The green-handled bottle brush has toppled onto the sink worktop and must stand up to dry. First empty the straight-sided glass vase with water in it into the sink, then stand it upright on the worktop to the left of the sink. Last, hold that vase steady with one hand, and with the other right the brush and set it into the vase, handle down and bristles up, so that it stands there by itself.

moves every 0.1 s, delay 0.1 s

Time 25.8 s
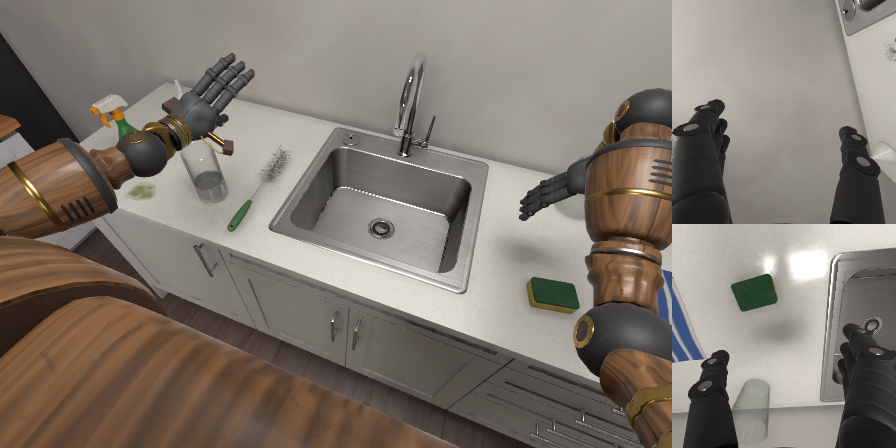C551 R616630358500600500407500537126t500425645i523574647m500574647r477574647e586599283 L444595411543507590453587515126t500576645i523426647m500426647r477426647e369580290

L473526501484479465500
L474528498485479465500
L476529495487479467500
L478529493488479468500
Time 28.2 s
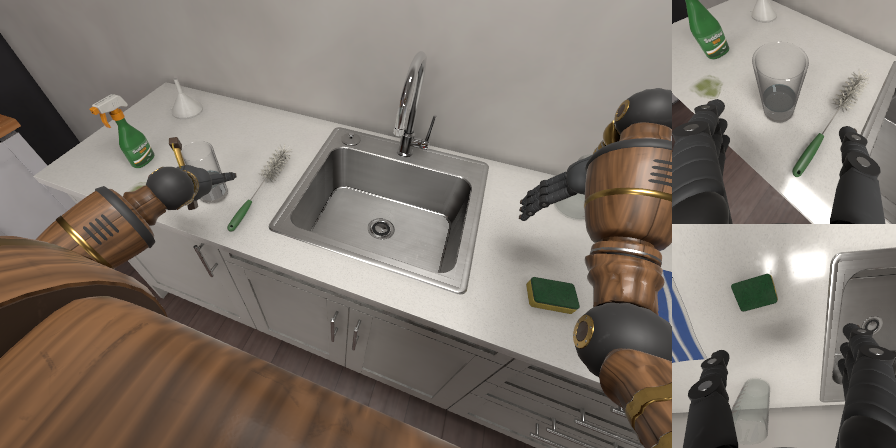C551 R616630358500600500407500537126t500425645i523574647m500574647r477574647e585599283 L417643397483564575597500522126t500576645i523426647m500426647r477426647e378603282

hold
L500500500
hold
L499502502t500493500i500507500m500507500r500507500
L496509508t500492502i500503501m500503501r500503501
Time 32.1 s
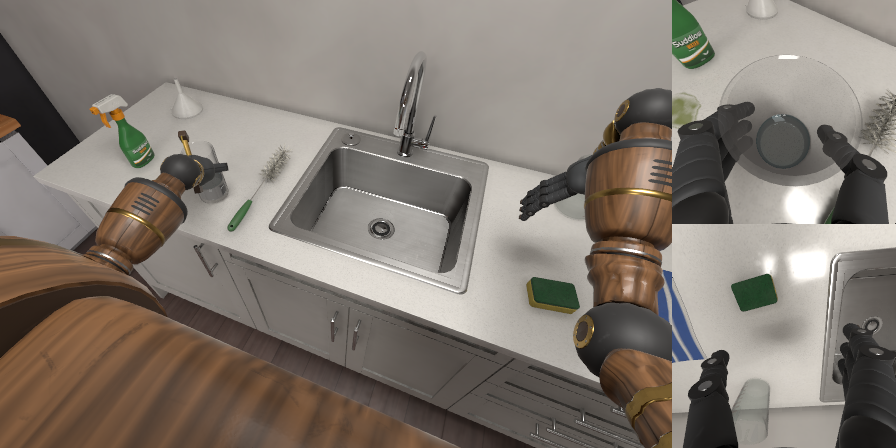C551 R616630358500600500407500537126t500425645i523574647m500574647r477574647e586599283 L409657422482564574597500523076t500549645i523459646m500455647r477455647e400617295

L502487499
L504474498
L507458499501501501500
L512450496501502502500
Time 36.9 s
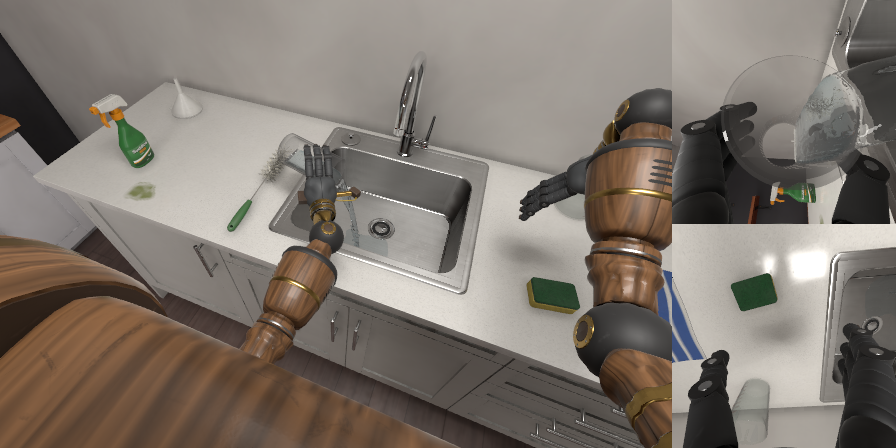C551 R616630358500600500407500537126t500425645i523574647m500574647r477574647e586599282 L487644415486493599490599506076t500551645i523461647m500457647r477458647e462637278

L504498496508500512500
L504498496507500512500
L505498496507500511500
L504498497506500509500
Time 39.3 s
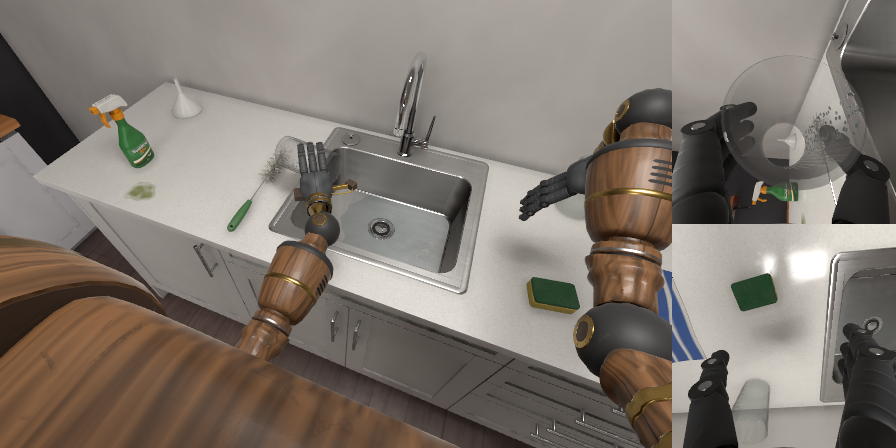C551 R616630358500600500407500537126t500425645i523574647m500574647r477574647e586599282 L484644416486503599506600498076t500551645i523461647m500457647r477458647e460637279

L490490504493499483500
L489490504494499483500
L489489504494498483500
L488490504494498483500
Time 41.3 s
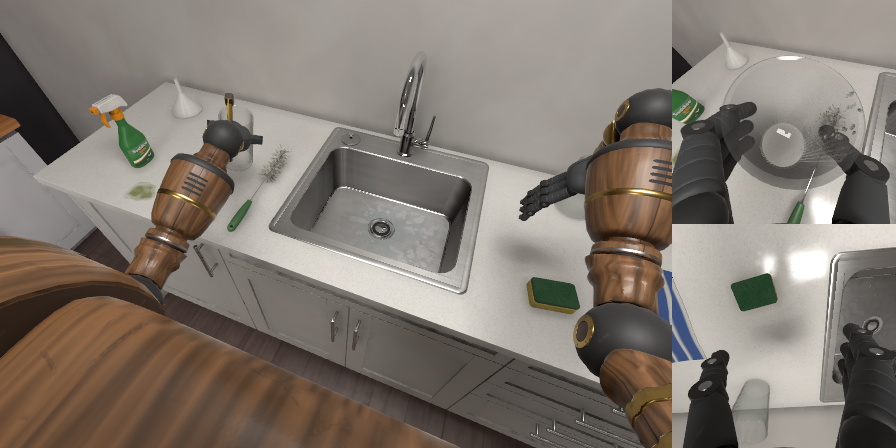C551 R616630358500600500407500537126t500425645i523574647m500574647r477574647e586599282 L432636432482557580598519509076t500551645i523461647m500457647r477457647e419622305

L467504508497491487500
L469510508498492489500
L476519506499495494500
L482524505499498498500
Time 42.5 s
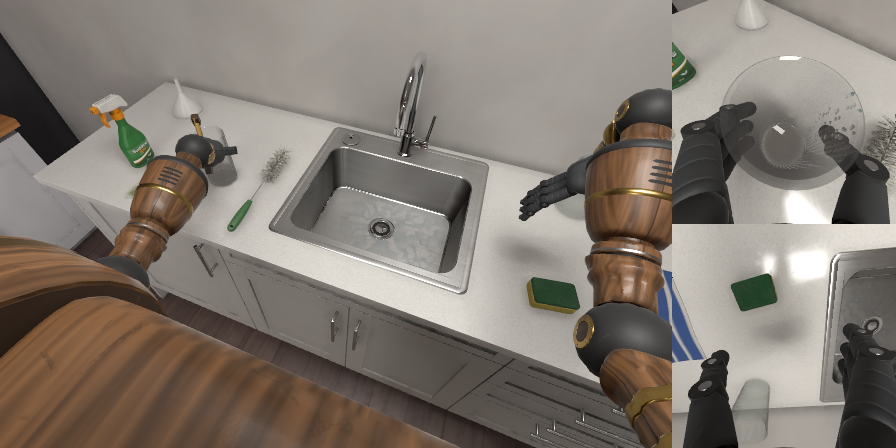C551 R616630358500600500407500537126t500425645i523574647m500574647r477574647e586599282 L412657439483564575598501522076t500550645i523460647m500456647r477457647e414616310

hold
L500499499500500499500
hold
hold
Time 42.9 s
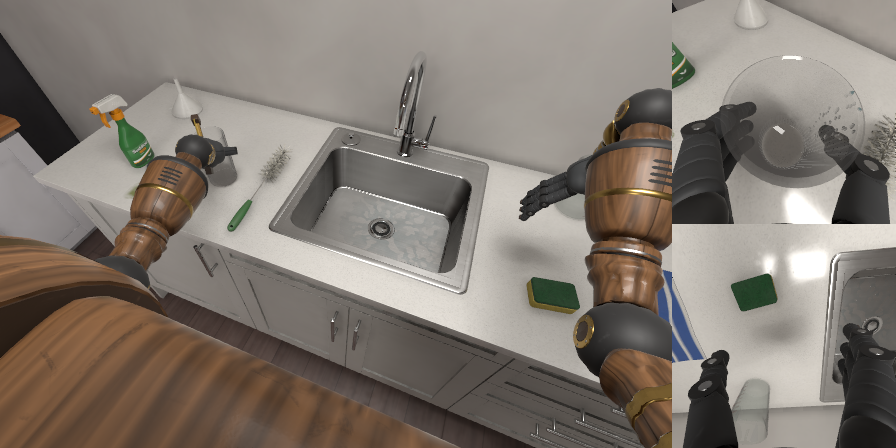C551 R616630358500600500407500537126t500425645i523574647m500574647r477574647e586599282 L412657439483564575598500522076t500550645i523460647m500456647r477457647e414616310

L500499499t500477498i500510499m500511499r500511498
Lt500492500i500503500m500504500r500504500
Lt500501500i500499500m500499500r500499500
Lt500502500i500498500m500498500r500498500
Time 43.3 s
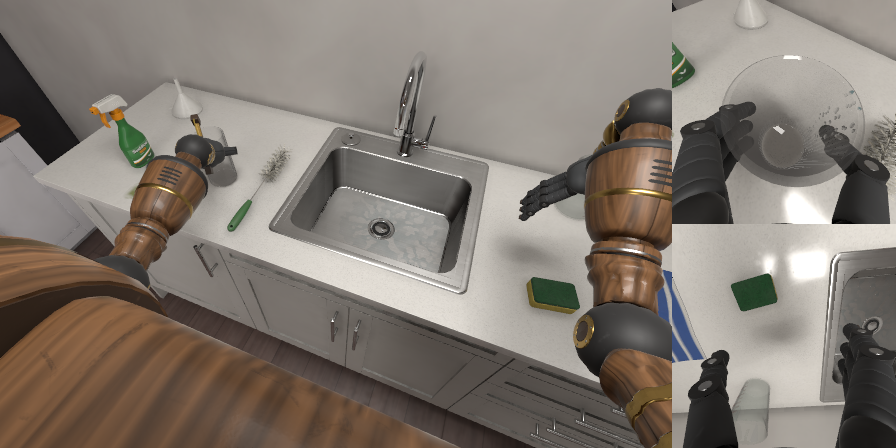C551 R616630358500600500407500537126t500425645i523574647m500574647r477574647e585599282 L412657439483564575598500522077t500551645i523460647m500456647r477456647e414616310

Lt500503500i500497500m500497500r500497500
L500499498t500504500i500496500m500496500r500496500
Lt500512500i500484500m500488500r500488500
Lt500509500i500483500m500487500r500487500
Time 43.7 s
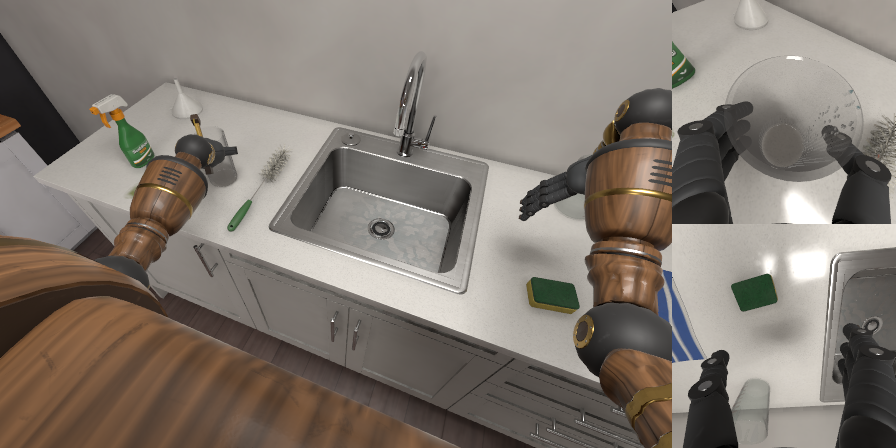C551 R616630358500600500407500537126t500425645i523574647m500574647r477574647e585599283 L412657439483564575598500522086t500555645i523455647m500452647r477452647e414616310

L500500500t500505500
Li500495499
hold
hold
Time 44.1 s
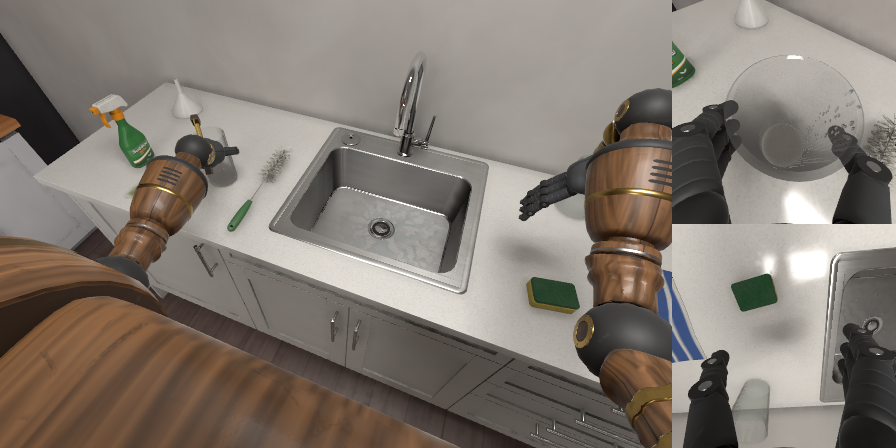C551 R616630358500600500407500537126t500425645i523574647m500574647r477574647e586599283 L412657439483564575598500522103t500561645i523441647m500440647r477441647e414616310

hold
hold
hold
hold
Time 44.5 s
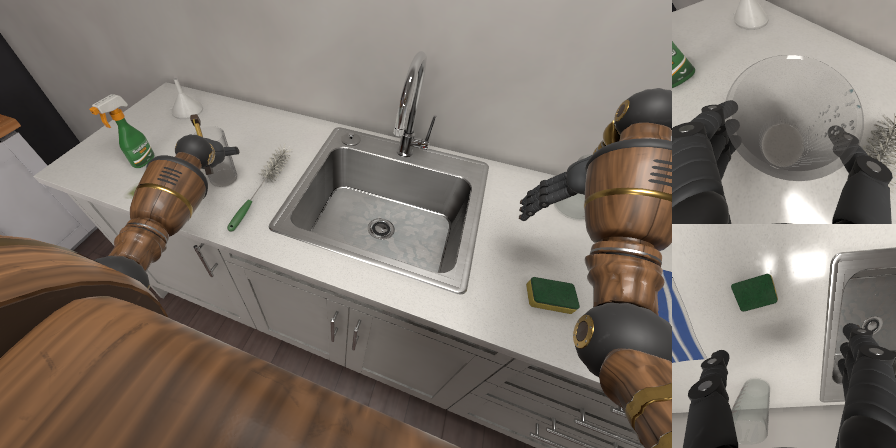C551 R616630358500600500407500537126t500425645i523574647m500574647r477574647e585599283 L412657439483564575598500522104t500562645i523440647m500440647r477441647e414616310

L500501500
hold
hold
L500499500
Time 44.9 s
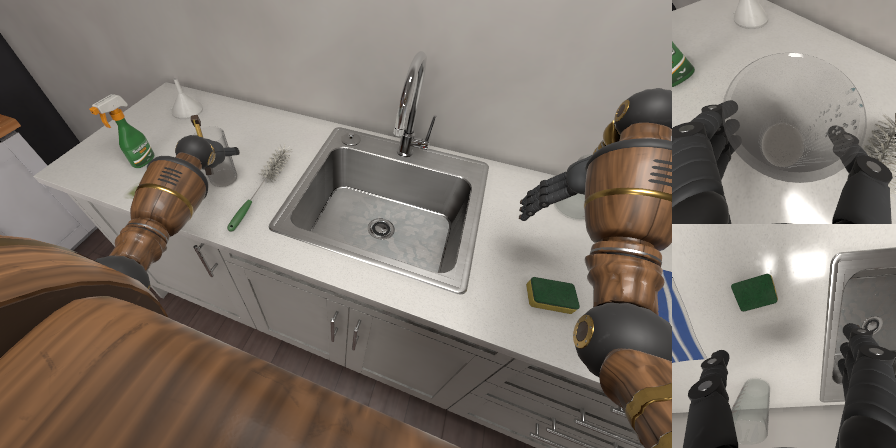C551 R616630358500600500407500537126t500425645i523574647m500574647r477574647e586599283 L412657439483564575598500522104t500562645i523440647m500440647r477441647e414616310

hold
L500499498
R498502500501504502500 L502499489
R495505500501509504500 L505498476
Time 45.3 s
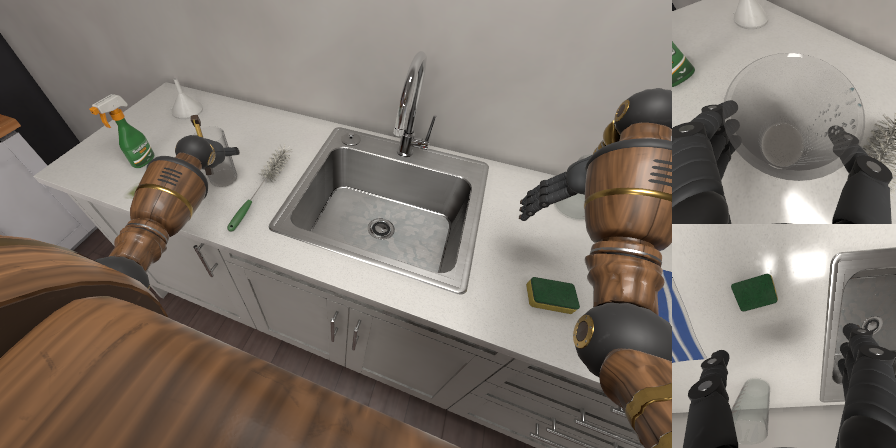C551 R616630358500600500408500538126t500425645i523574647m500574647r477574647e585599282 L412657438483564575598500522104t500562645i523440647m500440647r477441647e414616310

R492508500502513505500 L509497463
R490509501502515506500 L511496456499501500500
R489509501502517507500 L513496458494504500500
R490509501502517508500 L514496465489507501500
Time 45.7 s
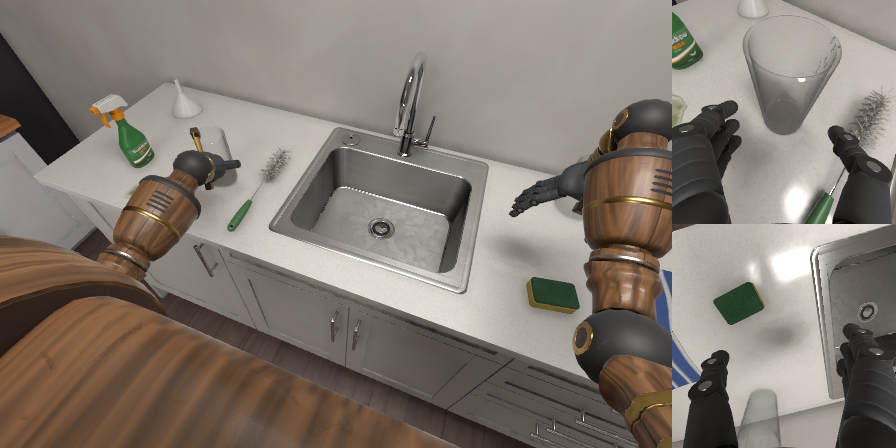C551 R612634359492600503418491556126t500425645i523574647m500574647r477574647e586601281 L416656422484566574598500521104t500562645i523440647m500440647r477441647e405619298

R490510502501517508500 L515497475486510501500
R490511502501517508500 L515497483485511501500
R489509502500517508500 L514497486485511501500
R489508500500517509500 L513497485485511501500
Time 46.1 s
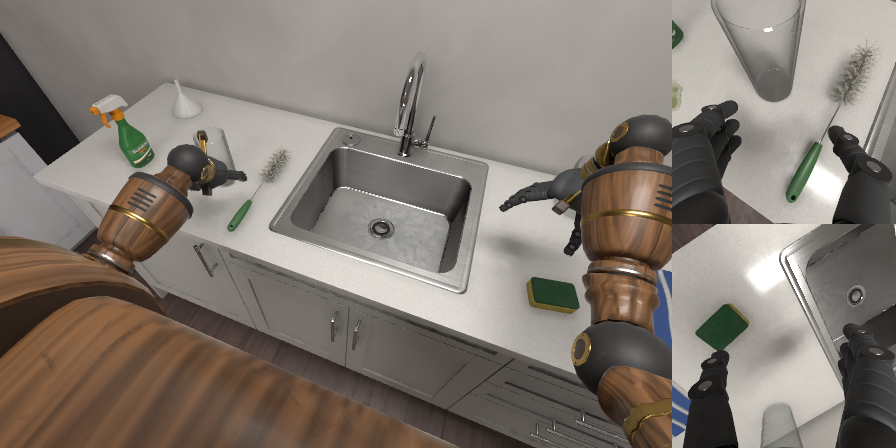C551 R607638359481598508437482575126t500425645i523574647m500574647r477574647e586604279 L423655411492579561600505506104t500562645i523440647m500440647r477441647e399617294

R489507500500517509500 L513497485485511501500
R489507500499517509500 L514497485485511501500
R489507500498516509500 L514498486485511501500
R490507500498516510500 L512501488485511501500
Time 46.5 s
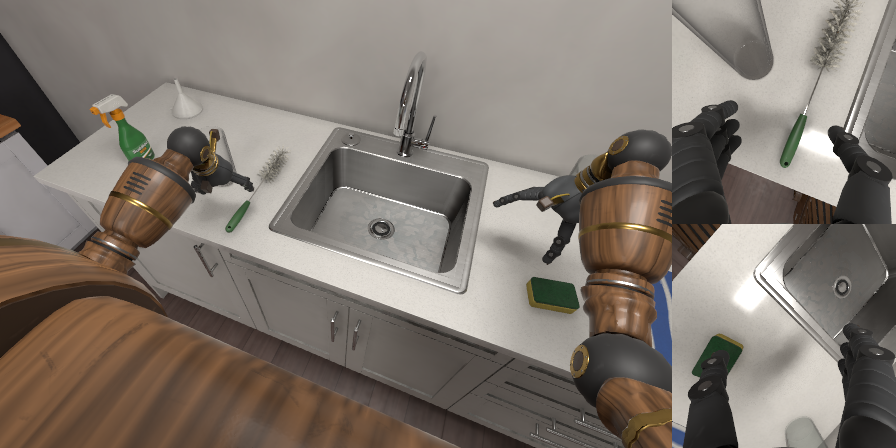C551 R603641360473595513458476588126t500425645i523574647m500574647r477574647e586607276 L428655405499589545599506491104t500562645i523440647m500440647r477441647e401616299

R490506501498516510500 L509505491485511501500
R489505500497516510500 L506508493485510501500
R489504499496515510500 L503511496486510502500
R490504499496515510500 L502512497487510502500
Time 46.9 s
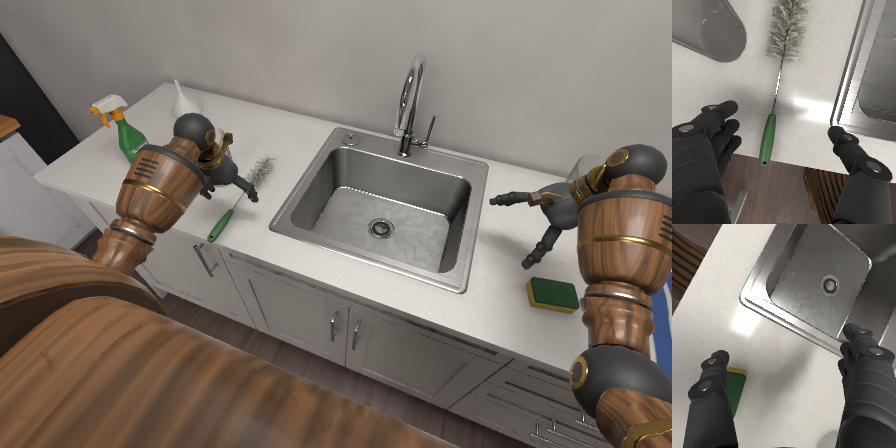C551 R597644360461591517487476596126t500425645i523574647m500574647r477574647e586610273 L432657400503598522596503472104t500562645i523440647m500440647r477441647e408616305

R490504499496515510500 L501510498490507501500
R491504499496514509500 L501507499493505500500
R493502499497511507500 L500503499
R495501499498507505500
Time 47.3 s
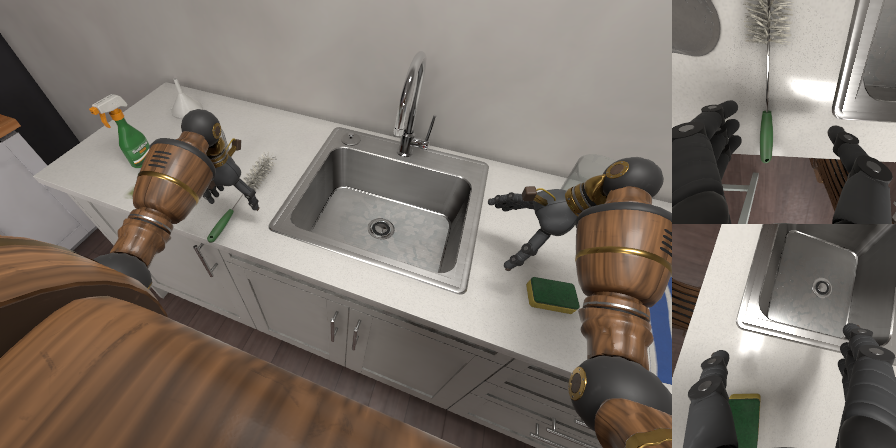C551 R593646360453586521511482598126t500425645i523574647m500574647r477574647e586613271 L433662399504600508592500461104t500562645i523440647m500440647r477441647e415615311

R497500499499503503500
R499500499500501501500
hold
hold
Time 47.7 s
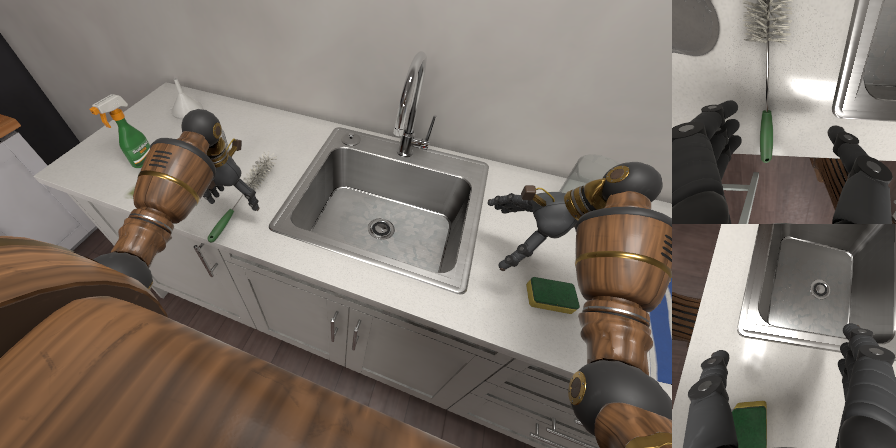C551 R592646360451584522517484597126t500425645i523574647m500574647r477574647e586614270 L433662399504600508592500461104t500562645i523440647m500440647r477441647e415615311

L491502492t500493500i500504500m500503500r500503500
L482506484t500485500i500512500m500511500r500511500
L475511479t500487500i500512500m500511500r500511500
L473515477t500492500i500512500m500511500r500511500
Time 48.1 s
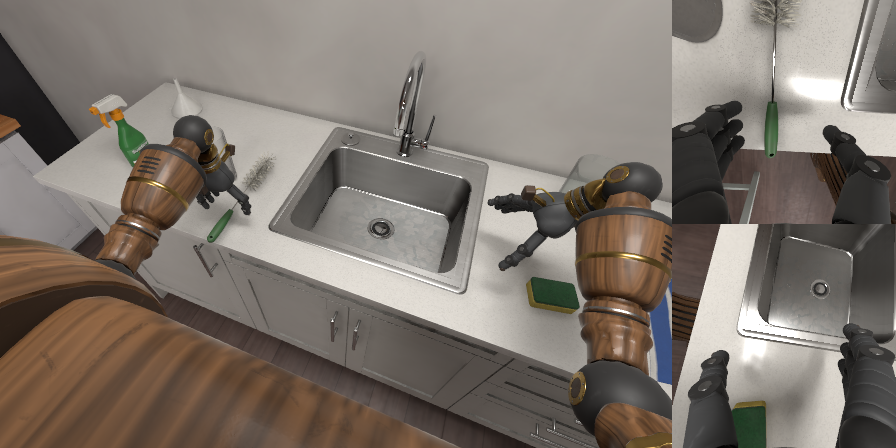C551 R592646360451584522517484597126t500425645i523574647m500574647r477574647e586614270 L428664395503600508592500462089t500553645i523448647m500447647r477447647e410615308

R499499500 L482520485i500512500m500511500r500511500
L494523495t500497500i500512500m500511500r500511500
L500520499t500494500i500512500m500511500r500512500
L501514500t500492500i500505500m500510500r500505500
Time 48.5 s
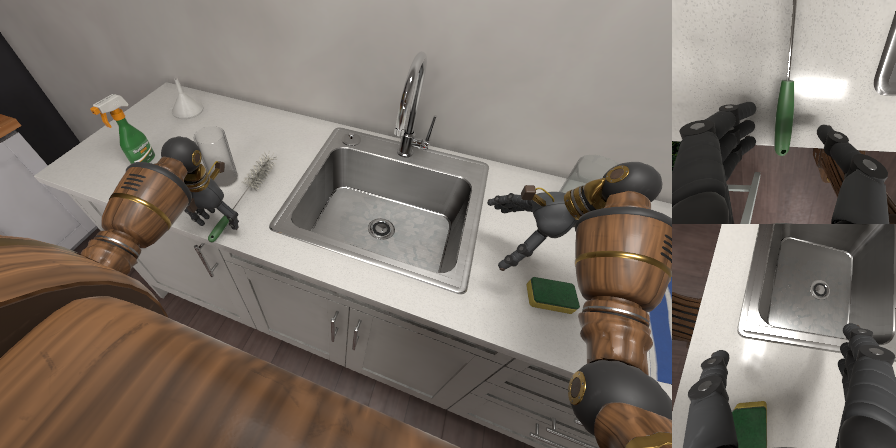C551 R592646360452585522517484597126t500425645i523574647m500574647r477574647e587614270 L422673390504600508592500462071t500548645i523462647m500460647r477460647e403616301

L500509500t500491500i500504500m500505500r500505500
L499507499t500489500m500504500r500504500
Lt500495499i500505499m500504499r500505499
Lt500486497i500509498m500509498r500510498
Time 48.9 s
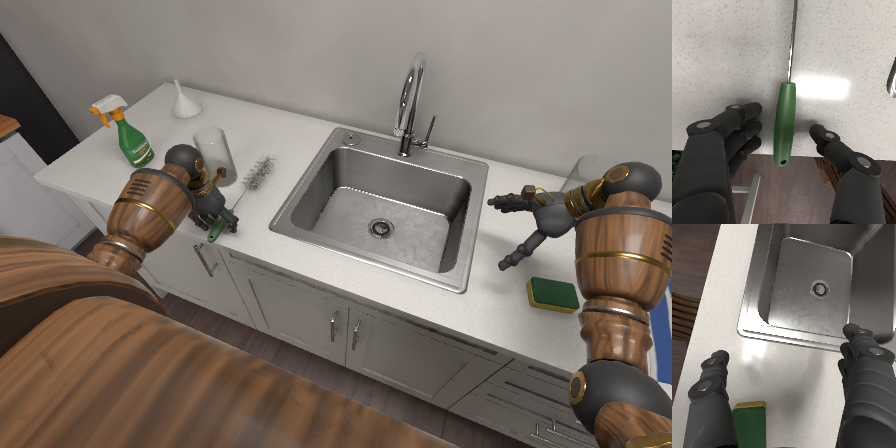C551 R592646360451584522517484597126t500425645i523574647m500574647r477574647e586614270 L422676390503600508592500461053t500538645i523467647m500467647r477466647e405617301

Lt500479494i500512497m500513497r500514497
Lt500483497i500508499m500508499r500510499
L500500500500500500500t500506502i500493502m500493501r500493502
Lm500490502r500488503
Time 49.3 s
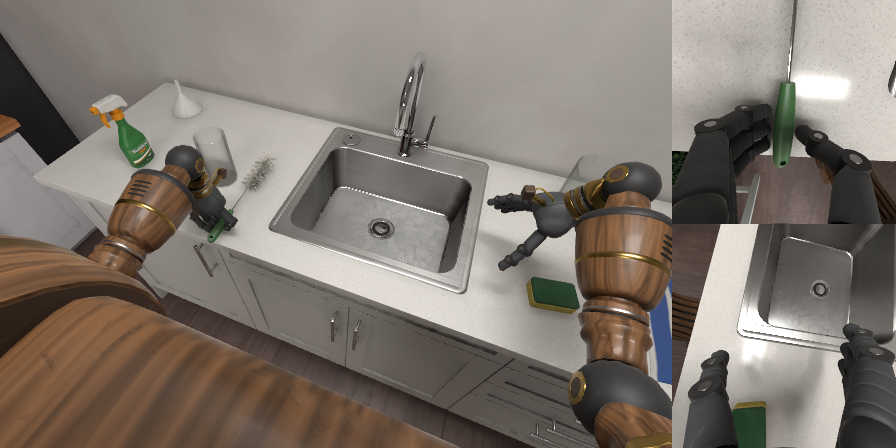C551 R592646360451584522517484597126t500425645i523574647m500574647r477574647e586614270 L422677390503600508592500461026t500521641i523478645m500478645r477478644e405617300

L500500500r500487503
Lr500489502
Lt500491501i500510500m500509500r500507501
Lt500489500i500512500m500512500r500511500
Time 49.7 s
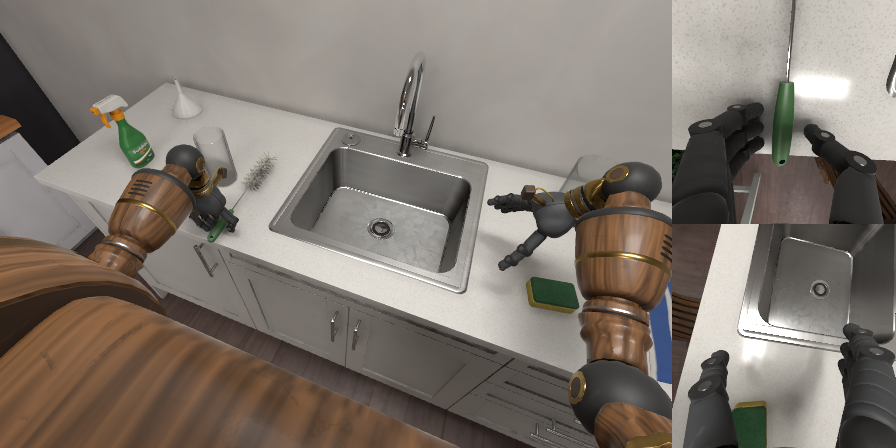C551 R592646360451584522517484597126t500425645i523574647m500574647r477574647e586614270 L422676390503600508592500461046t500533645i523468647m500468647r477469647e405617301

Lt500488500i500512500m500512500r500512500
Lt500488500i500512500m500512500r500513500
Lt500493500i500506500m500505500r500512500
Lt500501500i500506500m500501500r500506500
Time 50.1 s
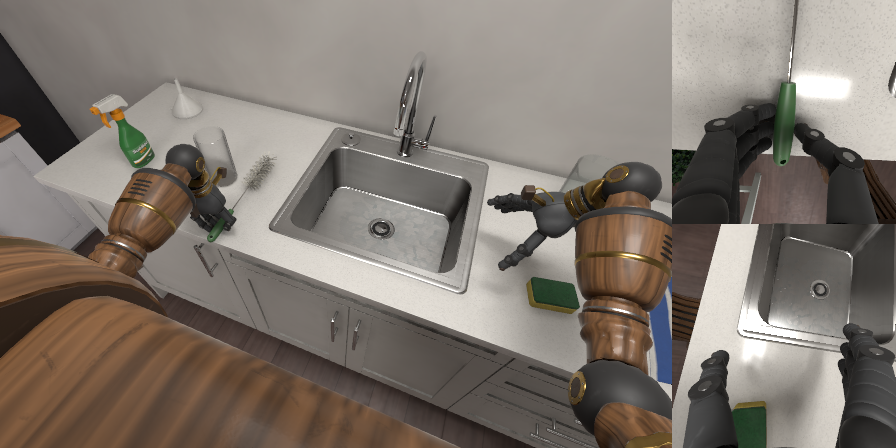C551 R592646360451584522517484597126t500425645i523574647m500574647r477574647e586614270 L422676390503600508592501461022t500521645i523482647m500481647r477479647e405617301

Lt500495498i500504499m500504499r500502499
Lt500484494i500508497m500509497r500507497
Lt500475489i500511495m500513496r500511496
Lt500473487i500513494m500514494r500513495
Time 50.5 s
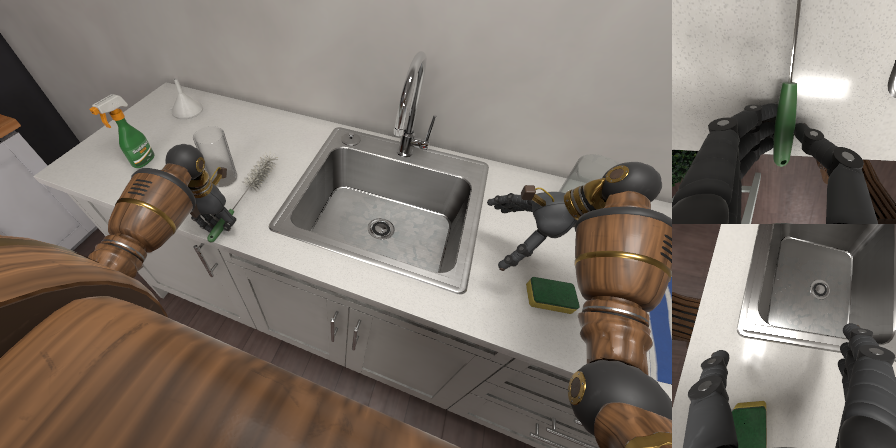C551 R592646360451584522517484597126t500425645i523574647m500574647r477574647e586614270 L422676390503600508592501461019t500520645i523485647m500483647r477482647e405617301

Li500513495m500514495
Lt500475488
Lm500513495r500512496
hold
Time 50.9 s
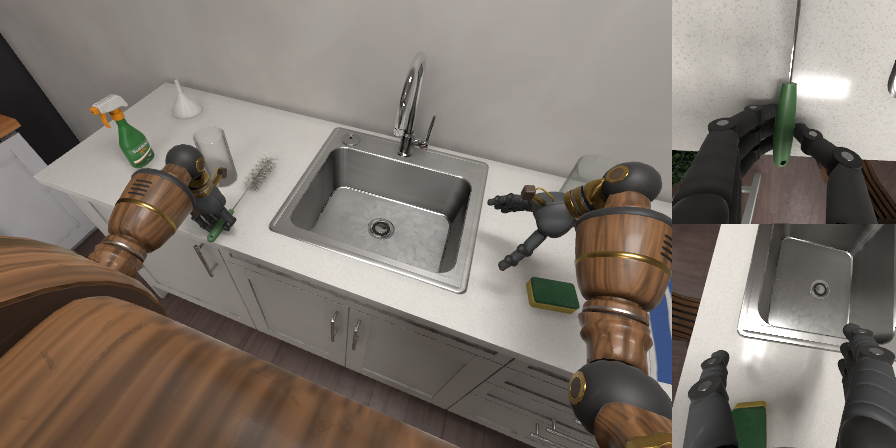C551 R592646360451584522517484597126t500425645i523574647m500574647r477574647e586614270 L422676390503600508592500461017t500519645i523485646m500484646r477483646e405617301

hold
R498500500499503503500t500508500i500492500m500492500r500492500 L502492497
R495500499497507506500t500512500i500488500m500488500r500488500 L505483494
R493501498495511508500t500511500i500489500m500489500r500489500 L511475488499501498500
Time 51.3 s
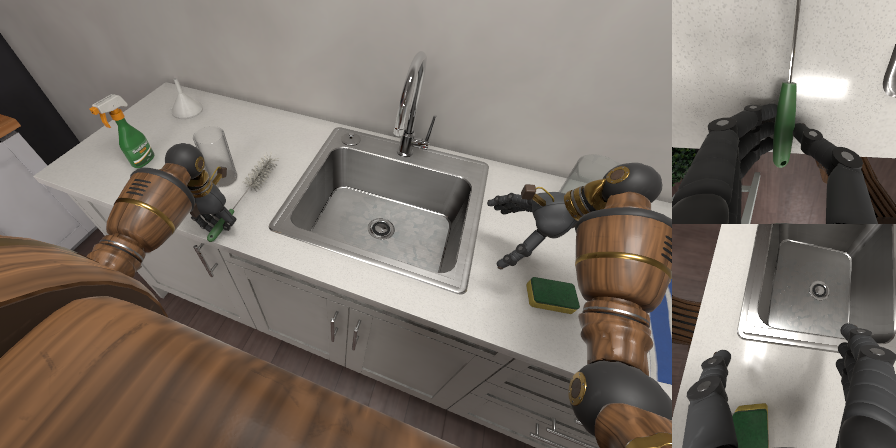C551 R591646360450583523520486597121t500429646i523568647m500568647r477568647e586614270 L422674389503600508592500461017t500519645i523485647m500484646r477483646e404617300

R491501498494513510500t500509499i500490499m500490499r500490499 L517473481497501495500
R491501498494514511500t500507499i500496499m500496499r500496499 L522477474496501492500
R491501498493514511500t500506500i500496500m500496500r500496500 L526482471495501490500
R491500498493514511500t500498500 L528484470494501490500
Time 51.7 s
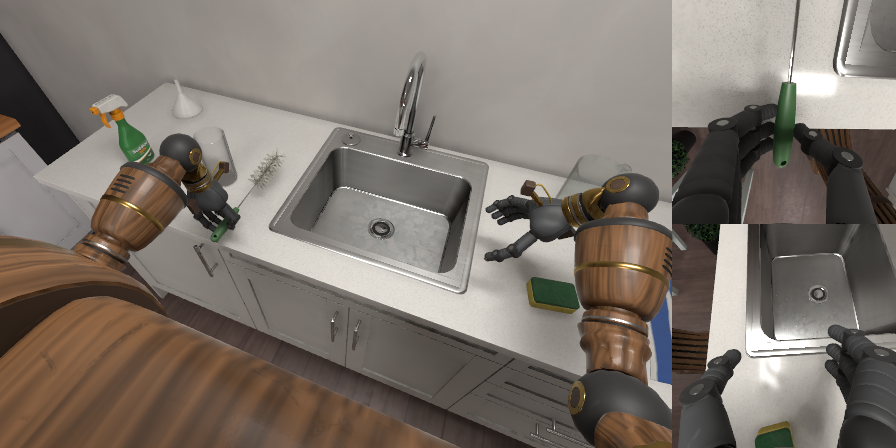C551 R587647360442578526540499592099t500440645i523557646m500557646r477557646e586616267 L431664380511599504591491460017t500519645i523485647m500484646r477483646e398615297

R492500498493513511500t500506502i500492501m500492501r500492501 L529484470493501490500
R492501497492513512500t500503500i500498500m500498500r500498500 L529484470493501489500
R492500497491513512500t500502500 L530485470494502489500
R492499498491512512500t500510500i500496500m500496500r500496500 L532486471494502489500
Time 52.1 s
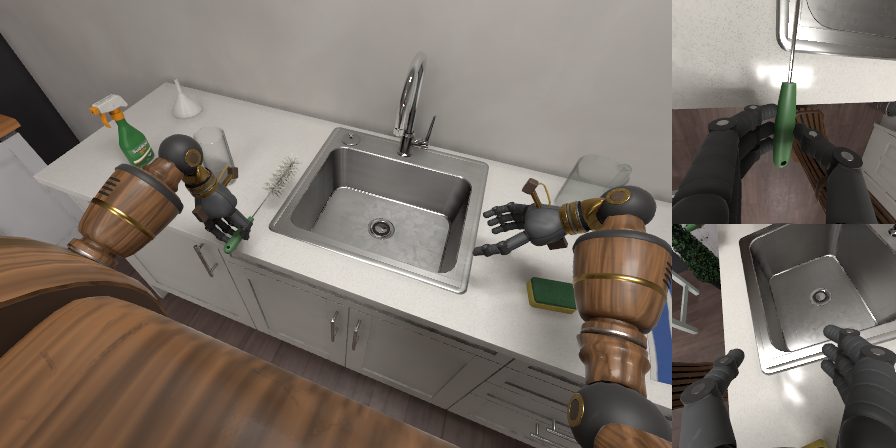C551 R583647359435570530556518581091t500443646i523553647m500553647r477553647e586619264 L444657367526596495588474460017t500519645i523485647m500484646r477483646e393613293

R493499498492512512500t500501499i500501500m500501500r500501500 L533488472494501490500
R493499497491512512500t500505500i500498500m500498500r500498500 L534490474494501490500
R493498497491511513500t500497499i500502500m500502500r500502500 L536491476495501490500
R493498498491510513500 L538493478495501490500
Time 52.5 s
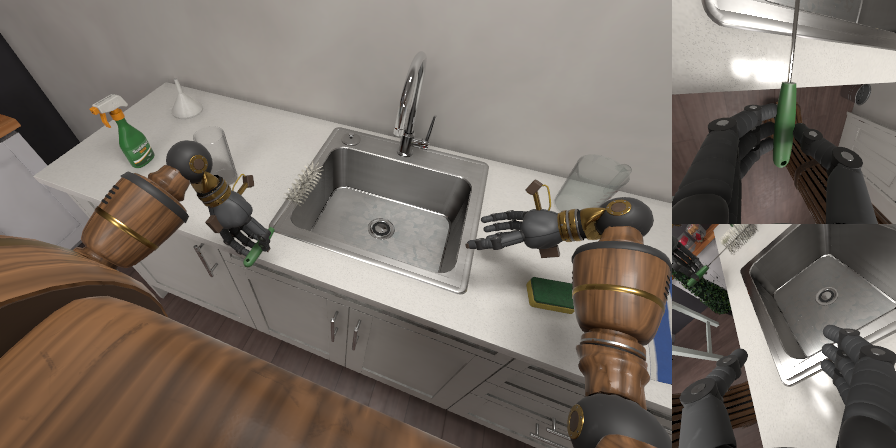C551 R580646358429562533565539566087t500447646i523552647m500552647r477552647e586621262 L459653355539591486582458462017t500519645i523485647m500484646r477483646e393615290

R494498497490510512500 L540495480495501490500
R494498497490510512500 L540496481495501491500
R494498497490510513500 L540496482495502491500
R495497497489510513500 L541496482495502491500
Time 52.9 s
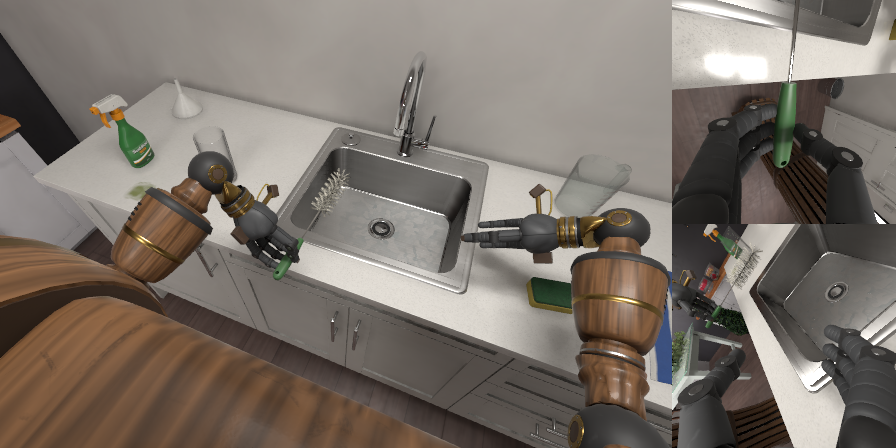C551 R577645357423553535564560548091t500445645i523553647m500553647r477553647e586622259 L476650346551583479575445464017t500519645i523485647m500484646r477483646e403623287

R496496497489509513500 L541497482495501491500
R495497496489509513500 L540497482495501491500
R495497496489509513500 L540497482495501491500
R496496497489508513500 L540497482495501491500
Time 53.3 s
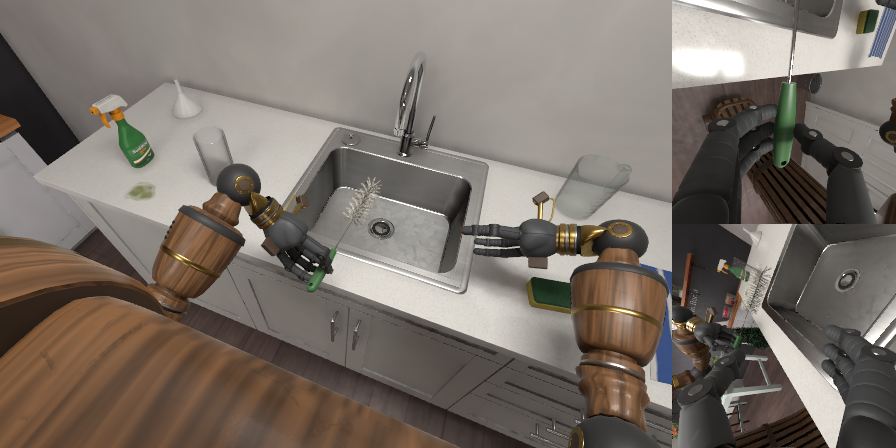C551 R574644355419544538556579527091t500445645i523553647m500553647r477553647e586624256 L494649338561574472566433467017t500519645i523485647m500484646r477483646e418632284

R496496497489508513500 L540497482495501491500
R496497496488507513500 L540497482496501491500
R497496496488507514500 L540497482496501491500
R497495497489507513500 L538497483496501492500
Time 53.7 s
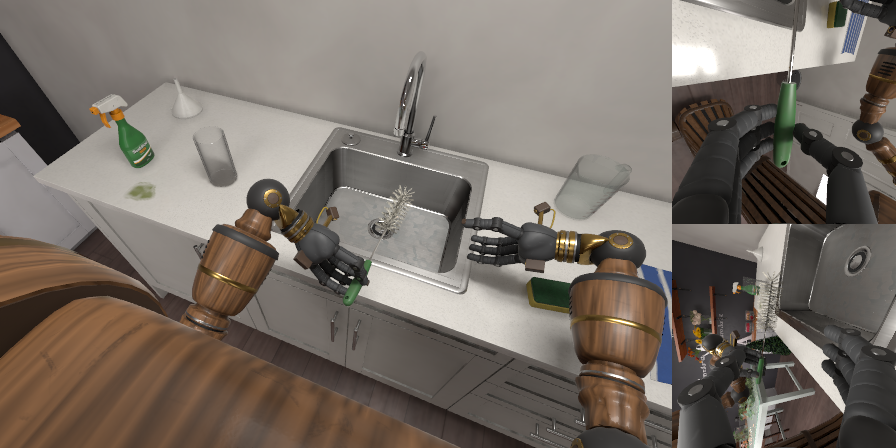C551 R573642354416536541543590509091t500445645i523553647m500553647r477553647e586626253 L510648331569564466557423471017t500519645i523485647m500484646r477483646e435638277

R497496496490506512500 L534497485496501493500
R498496497492504510500 L526498488497500495500
R499497498494503507500 L517498492498500496500
L508499496
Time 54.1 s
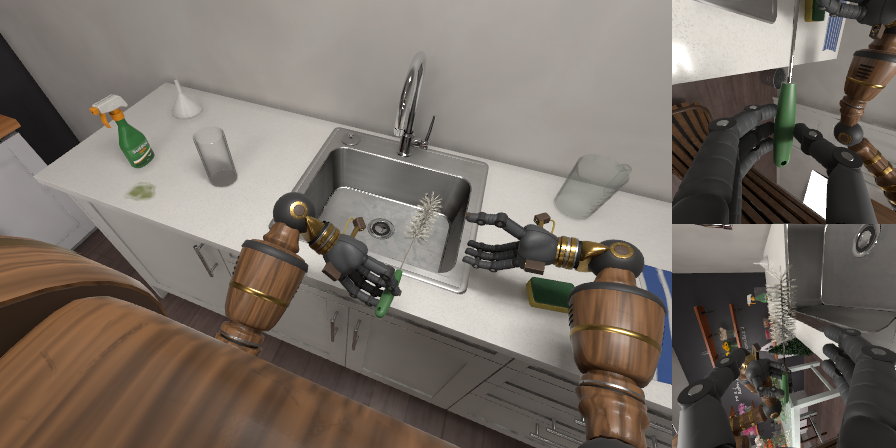C551 R572640353414527543526596491091t500445645i523553647m500553647r477553647e585628250 L525647325575555462549416475017t500519645i523485647m500484646r477483646e450640271

R499500500499500501500
hold
hold
R490502504t500506500i500497500m500497500r500497500
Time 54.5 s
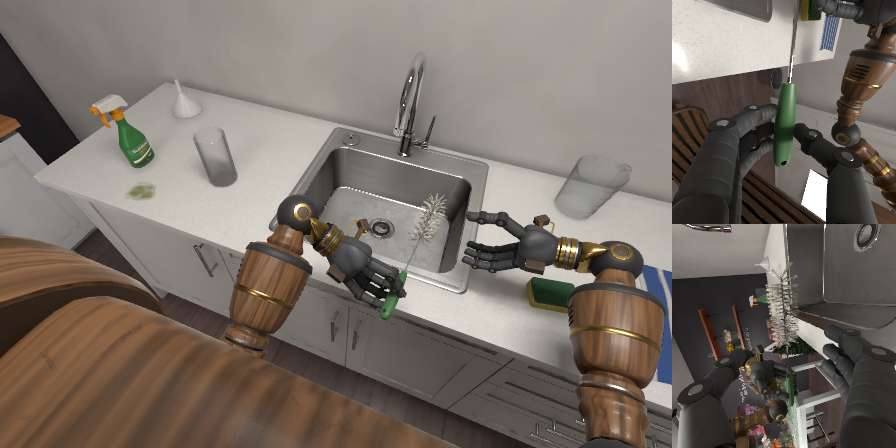C551 R572640353414526544523597488091t500445645i523553647m500553647r477553647e586628250 L527647324576553462547415476017t500519645i523485647m500484646r477483646e452640270

R479505510t500507500i500496500m500496500r500496500
R470507514501500500500t500505500
R467508516501500499500i500496500m500496500r500496500
R469508515t500501500
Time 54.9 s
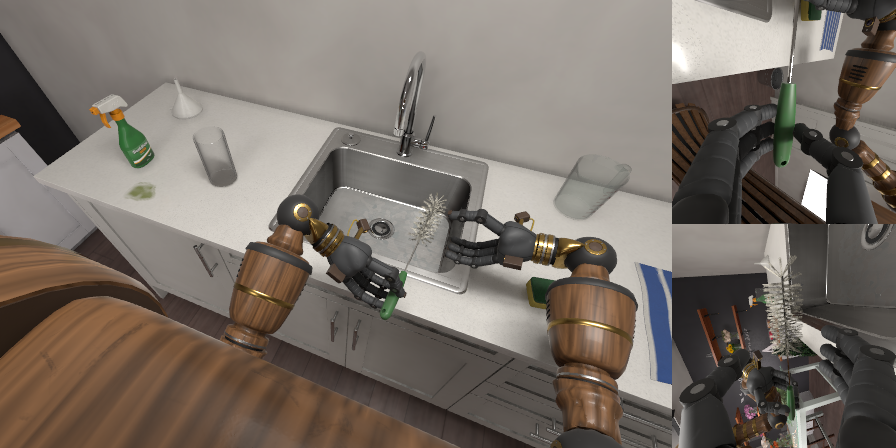C551 R562643358414525544523597489082t500450645i523550647m500550647r477550647e580628253 L527647324576553462547415476017t500519645i523485647m500484646r477483646e452640270

R475506513t500497500i500501500m500501500r500501500
R481505510t500505500i500497500m500497500r500497500
R484505508t500502500i500499500m500499500r500499500
R490503504t500506500i500497500m500497500r500497500
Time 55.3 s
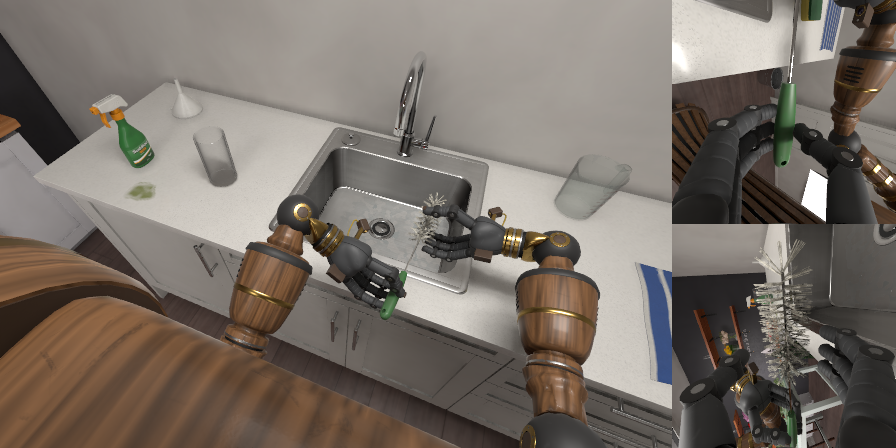C551 R553645363414526544523597489081t500450645i523548647m500548647r477548647e572628257 L527647324576553462547415476017t500519645i523485647m500484646r477483646e452640270

Rt500499500i500500499m500500499r500500499
Rt500504500i500497500m500497500r500497500
Rt500498500i500501500m500501500r500501500
hold
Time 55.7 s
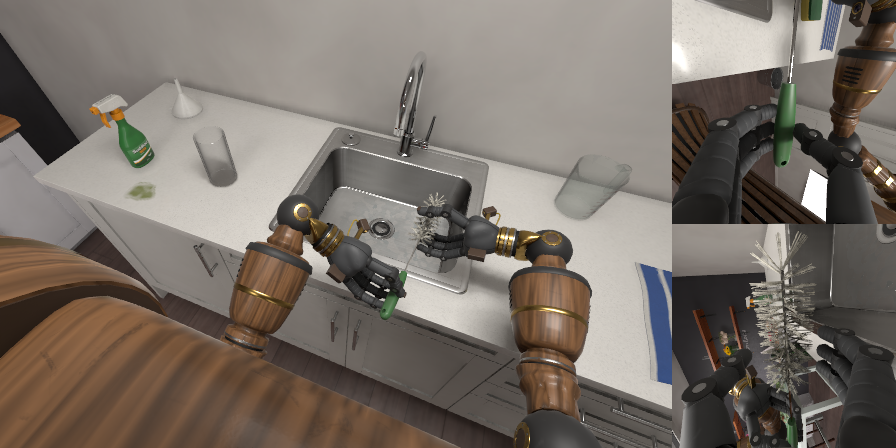C551 R550646364414526544524597489074t500453645i523546647m500546647r477546647e570628258 L527647324576553462547415476017t500519645i523485647m500484646r477483646e452640270

Rt500498500
R500499500t500508500i500491500m500491500r500491500
Rt500512500i500488500m500488500r500488500
Ri500488500m500488500r500488500
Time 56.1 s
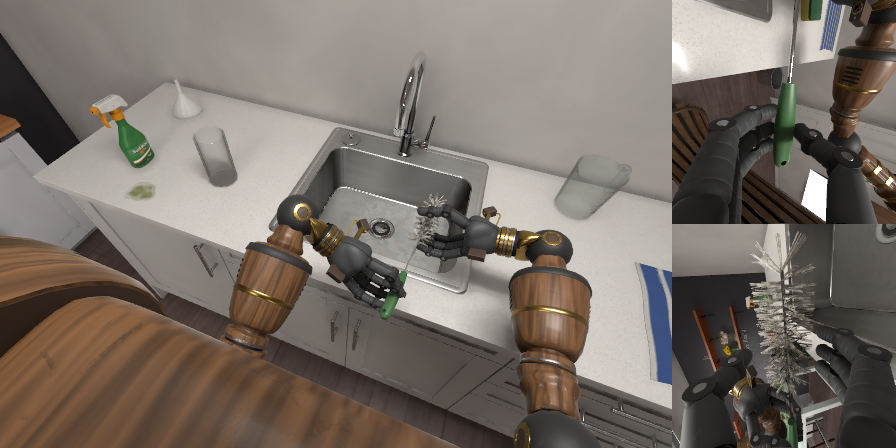C551 R550646364414526544524597489069t500455645i523542647m500542647r477542647e570628258 L527647324576553462547415476017t500519645i523485647m500484646r477483646e452640270

Rt500511500i500488500m500488500r500488500
Rt500512500i500488500m500488500r500488500
Rt500512500i500489500m500489500r500489500
Rt500509498i500497499m500497499r500496499
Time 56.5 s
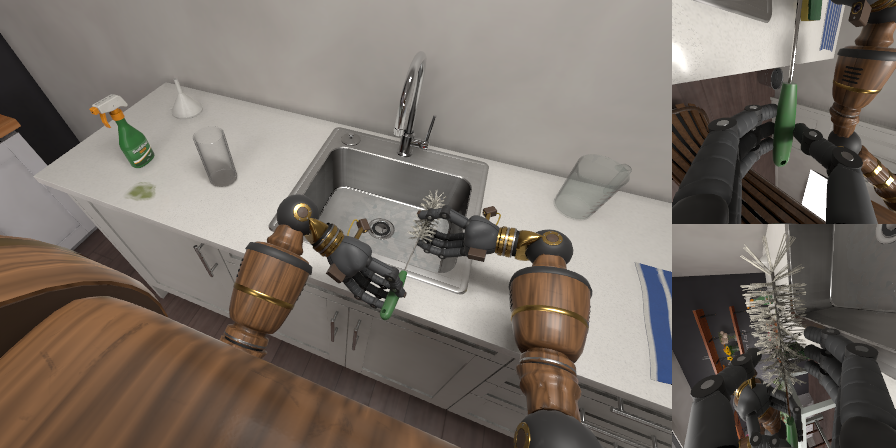C551 R550646364414526544524597489049t500464646i523531647m500531647r477531647e570628258 L527646324576553462547415476017t500519645i523485646m500484646r477483646e452640270

Rt500520494i500493497m500493497r500492497
Rt500528490i500488496m500488496r500488496
Rt500526491m500486496r500486496
Rt500526491i500484496m500484496r500483496
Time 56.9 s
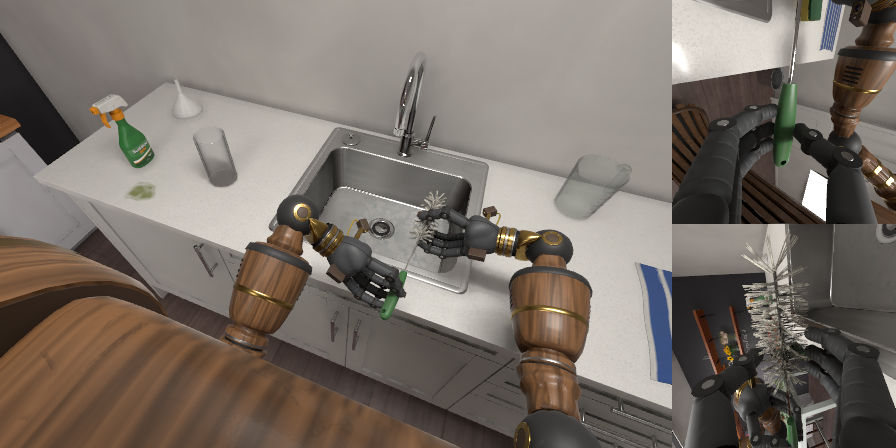C551 R550646364414526544524597489047t500467645i523532647m500532647r477532647e570628258 L527647324576553462547415476017t500519645i523485646m500484646r477483646e452640270

Rt500526492
hold
hold
Lt500487495i500507498m500507498r500506499
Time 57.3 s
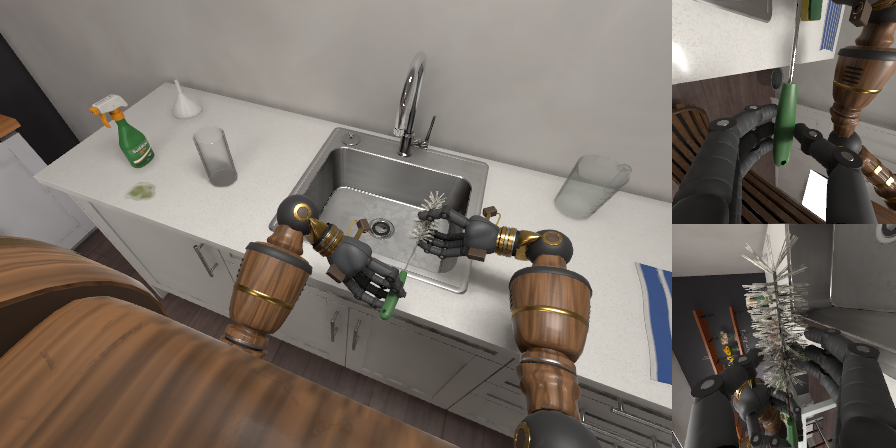C551 R550646364414526544524597489047t500467645i523531647m500532647r477532647e570628258 L527647324576553462547415476017t500519645i523485646m500484646r477483646e452640270

Lt500501500i500501500m500501500r500501500
Lt500501500i500499500m500499500r500499500
Lt500502500i500497500m500497500r500497500
Lt500503500i500496500m500496500r500496500
